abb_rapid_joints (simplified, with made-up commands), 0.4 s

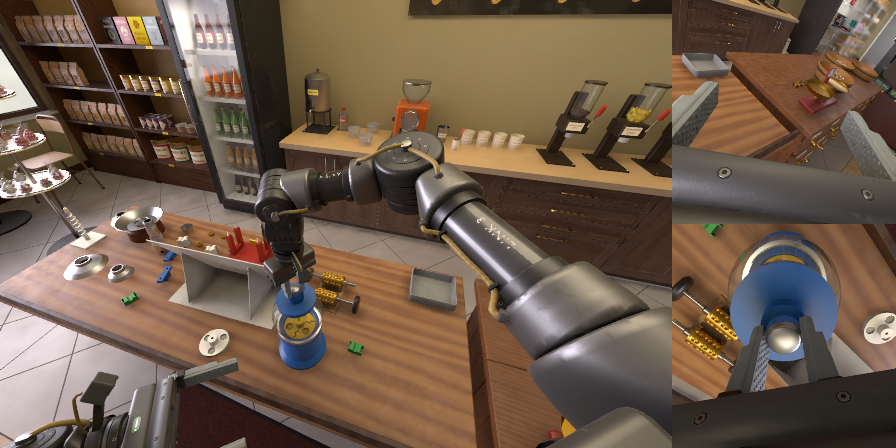R joints 97 4 -112 76 -71 12 141, 572 -65 279, 0 0 -100, -38 92 0, 28. L joints 49 60 -83 143 -6 1 -115, 312 65 394, 7 -99 -11, -98 -9 20, 110. Torso joints 887. Base. Camera 132 -27 817, 75 -25 -61, -32 -95 0
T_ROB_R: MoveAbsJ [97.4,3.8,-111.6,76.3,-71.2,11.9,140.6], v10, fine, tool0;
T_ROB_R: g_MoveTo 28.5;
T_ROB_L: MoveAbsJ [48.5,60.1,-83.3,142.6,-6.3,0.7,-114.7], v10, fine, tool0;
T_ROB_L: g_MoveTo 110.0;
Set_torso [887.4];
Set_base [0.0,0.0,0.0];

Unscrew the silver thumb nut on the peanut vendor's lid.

T_ROB_R: MoveAbsJ [101.7,2.3,-120.5,78.3,-62.6,17.6,92.9], v100, fine, tool0;
T_ROB_R: g_MoveTo 11.7;
T_ROB_L: MoveAbsJ [48.6,60.1,-83.3,142.6,-6.4,0.6,-114.7], v10, fine, tool0;
